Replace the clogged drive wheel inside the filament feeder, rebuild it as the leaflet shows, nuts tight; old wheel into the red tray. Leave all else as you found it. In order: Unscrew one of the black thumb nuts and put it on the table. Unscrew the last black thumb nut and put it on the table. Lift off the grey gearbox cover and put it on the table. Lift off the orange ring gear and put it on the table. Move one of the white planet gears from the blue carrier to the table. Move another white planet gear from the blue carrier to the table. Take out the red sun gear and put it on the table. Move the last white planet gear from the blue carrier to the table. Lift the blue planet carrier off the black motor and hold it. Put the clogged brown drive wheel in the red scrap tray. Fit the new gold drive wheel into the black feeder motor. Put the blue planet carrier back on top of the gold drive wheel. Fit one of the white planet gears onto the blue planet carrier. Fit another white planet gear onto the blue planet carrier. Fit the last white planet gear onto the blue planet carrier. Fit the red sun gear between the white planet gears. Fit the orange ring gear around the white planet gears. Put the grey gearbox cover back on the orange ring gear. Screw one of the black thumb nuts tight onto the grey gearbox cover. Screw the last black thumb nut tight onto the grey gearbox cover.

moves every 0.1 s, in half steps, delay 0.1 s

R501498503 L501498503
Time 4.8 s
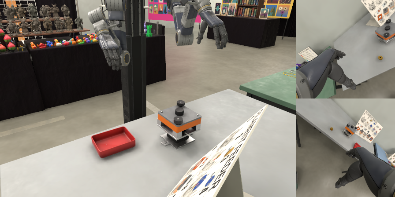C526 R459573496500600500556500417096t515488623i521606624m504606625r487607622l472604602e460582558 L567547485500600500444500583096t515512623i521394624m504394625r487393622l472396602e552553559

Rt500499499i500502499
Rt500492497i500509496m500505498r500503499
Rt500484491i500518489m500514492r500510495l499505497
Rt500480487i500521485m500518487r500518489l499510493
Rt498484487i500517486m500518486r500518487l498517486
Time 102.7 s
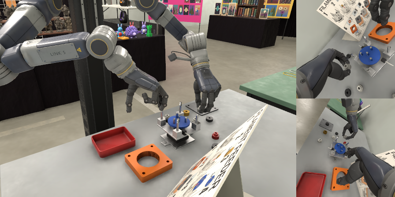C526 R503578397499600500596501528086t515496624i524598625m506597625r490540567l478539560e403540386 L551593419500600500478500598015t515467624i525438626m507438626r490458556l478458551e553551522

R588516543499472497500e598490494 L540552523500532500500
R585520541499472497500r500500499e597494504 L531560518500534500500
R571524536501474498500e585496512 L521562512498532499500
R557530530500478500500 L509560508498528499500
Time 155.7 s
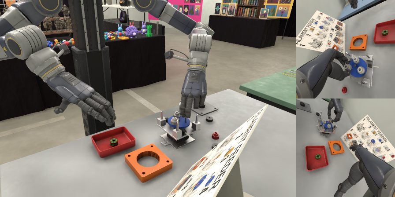C526 R457576375500600500597500477096t515464606i521630607m504631608r488631605l469625583e362544410 L533589406499600500528500596015t515469624i524438625m506438625r490457556l478458551e562541506

L500506504
L501506503
L499506502
L499508502
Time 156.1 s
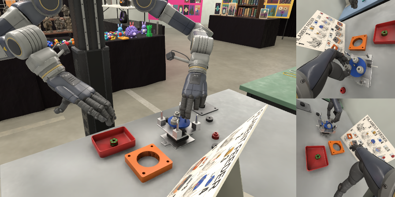C526 R457576375500600500597500477096t515464606i521630607m504631608r488631605l469625583e362544410 L533590407497600500528501596015t515469624i524438625m506438625r490457556l478458551e561542507

L499514502
L499518502
L499516502
L499512502t502491498i499505499m500504499
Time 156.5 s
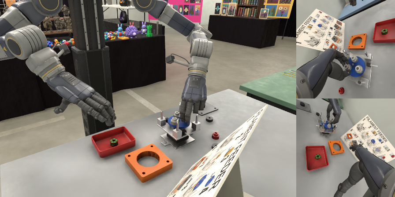C526 R457576375500600500597500477096t515464606i521630607m504631608r488631605l469625583e362544410 L533594407497600500528500596015t515469624i524438625m506438625r490457556l478458551e560544507

L499506502t501497500i500502500m500501500
L499502502t500501500i500499500m500499500
Lt500502500i500498500m500498500
Lt500503500i500496500m500497500
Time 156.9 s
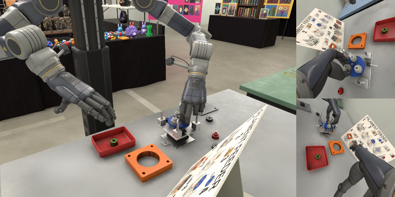C526 R457576375500600500597500477096t515464606i521630607m504631608r488631605l469625583e362544410 L533595407497600500528501596019t515470625i524436625m506437625r490457556l478458551e560544507

Lt500504500i500496500m500496500
Lt500506500i500495500m500494500r500502503l501502503
Lm500495500r500503504l500501503
Lr500501505l500501504
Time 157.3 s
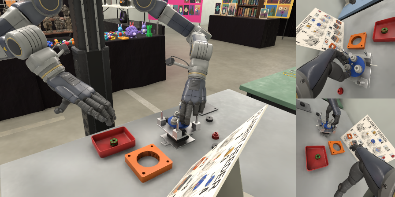C526 R457576375500600500597500477096t515464606i521630607m504631608r488631605l469625583e362544410 L533595407497600500528500596030t515476625i524431625m507431625r490459558l478459553e560544507

L498496503i500499500r500501503l500501502
L498478503i500499500l501502504
L505458503t500495500i500504500m500504500r500501505l501501505
L528448504499500497500t500494499i500502499m500502499r500500504l501500504e520468502
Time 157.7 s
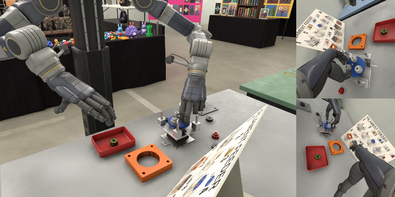C526 R457576375500600500597500477096t515464606i521630607m504631608r488631605l469625583e362544410 L534591407498600500528501596030t515476625i524431625m507431625r490460563l478461558e561542507

L553448507499500495500t500496500i500503500m500503500r500500504
L579474511t500497500i500502500m500502500r500500501
L596510513t501493498i500504499m500504499r500500498l500500498
L592544513t500499500i500501500m500501500r500499500l500501500
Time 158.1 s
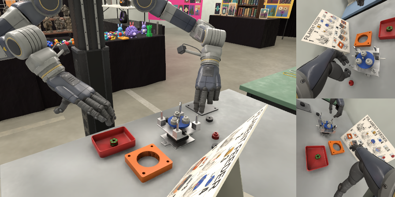C526 R457576375500600500597500477096t515464606i521630607m504631608r488631605l469625583e362544410 L550586408500600500528500596020t515470624i524435625m507434625r490460565l479461559e564538510

L575566510t500502500r500500501e489518503
L549576507e487522495
L528578504e484528491
L510562503
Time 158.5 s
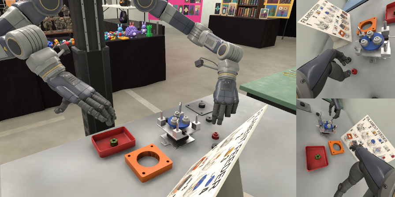C526 R457576375500600500597500477096t515464606i521630607m504631608r488631605l469625583e362544410 L562602410499600500528500596022t515472624i524434625m507435625r490460566l478462560e561543510

L503538502
L501518503
L499506502
hold
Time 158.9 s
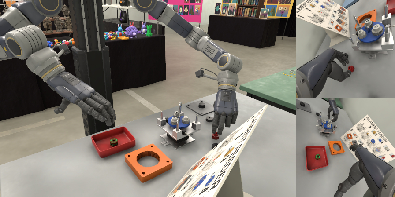C526 R457576375500600500597500477096t515464606i521630607m504631608r488631605l469625583e362544410 L563607410500600500528500596022t515472624i524434625m507435625r490460566l478462560e559546510

hold
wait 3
L498508503491502495500
L498516503484502491500
L498516503
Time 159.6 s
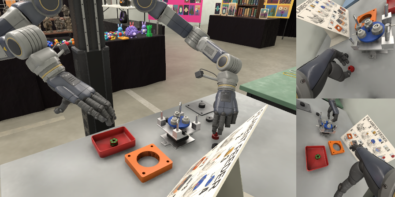C526 R457576375500600500597500477096t515464606i521630607m504631608r488631605l469625583e362544410 L563609410502600495529504596022t515472624i524434625m507434625r490460566l478462560e557549512

L499514502496500500500t500497500i500504500m500504500
L499512502t500496500m500505500
L499506502i500505500m500505500
Lt500497500i500505500m500505500
